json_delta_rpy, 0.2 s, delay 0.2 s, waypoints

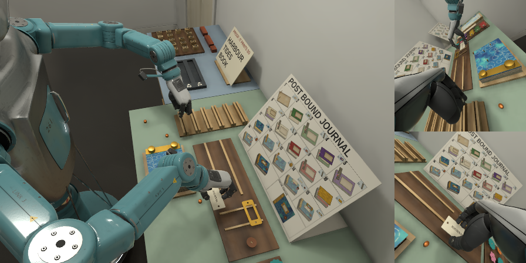R 574 -292 82, 1 -1 -100, 100 1 1, 32, tips 15 23 124, 22 69 125, 4 70 125. L 543 32 106, 0 0 -100, -47 88 0, 0, tips 21 -44 80, 18 -48 125, 6 -44 75. Base. Camera 425 -648 781, 17 65 -74, 97 -25 1

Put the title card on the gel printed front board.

{"right": {"position": {"x": -67.4, "y": 99.8, "z": 0.0}, "rotation": {"roll": 0.6, "pitch": 0.4, "yaw": -0.4}, "grip": 0.18, "thumb": {"thumb_x": 0.8, "thumb_y": 10.2, "thumb_z": -1.9}, "index": {"index_x": -0.5, "index_y": -6.8, "index_z": -1.7}, "middle": {"middle_x": -0.3, "middle_y": -3.3, "middle_z": -0.6}}, "left": {"position": {"x": -0.2, "y": 0.3, "z": -0.3}, "rotation": {"roll": -0.7, "pitch": -0.4, "yaw": 0.4}, "thumb": {"thumb_x": 0.0, "thumb_y": -0.1, "thumb_z": -0.2}, "index": {"index_x": 0.0, "index_y": -0.1, "index_z": 0.2}, "middle": {"middle_x": 0.0, "middle_y": 0.0, "middle_z": -0.1}}, "base": {"forward": 0.1, "left": -0.4, "turn_left": -0.1}}
